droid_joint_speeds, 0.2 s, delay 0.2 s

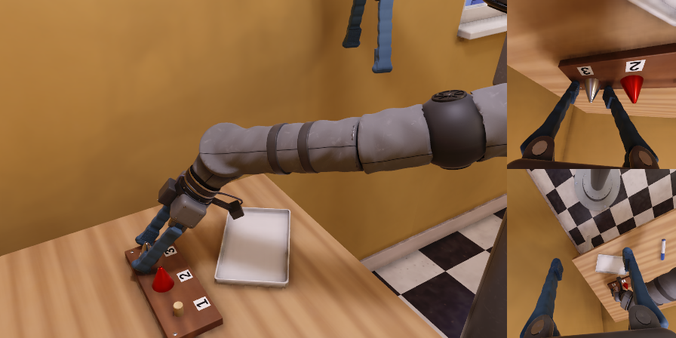R joints 108 37 -82 118 -112 124 -142, 400 -115 333, 0 0 -100, -5 100 0, 124. L joints 77 -5 -103 28 -127 50 -146, 826 18 36, 62 -3 -79, 5 100 0, 50. Camera 729 669 612, -13 -83 -54, -99 16 0

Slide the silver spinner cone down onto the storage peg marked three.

[0.00, 0.00, 0.00, 0.00, 0.00, 0.00, 0.00, 0.00, 0.36, 0.46, -0.20, 1.17, -0.34, 0.38, 0.65, 0.60]
